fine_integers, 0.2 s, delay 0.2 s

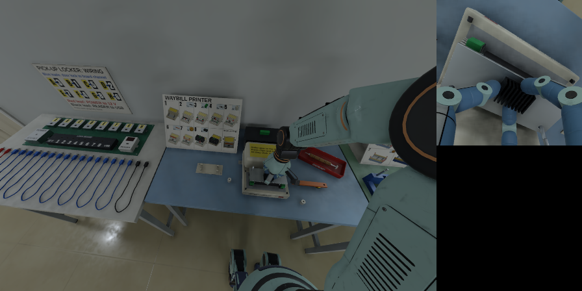R 368 15 106, 0 0 -100, 1 100 0, 27, tips 0 -20 146, 21 12 146, -18 10 146. Base. Camera 50 217 692, 63 6 -78, 9 -100 0
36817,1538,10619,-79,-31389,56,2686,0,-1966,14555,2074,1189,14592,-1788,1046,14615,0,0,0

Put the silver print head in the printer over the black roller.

36816,1539,9820,-80,-31389,54,1202,0,-1282,14267,558,660,13906,-188,546,13915,19,9,0
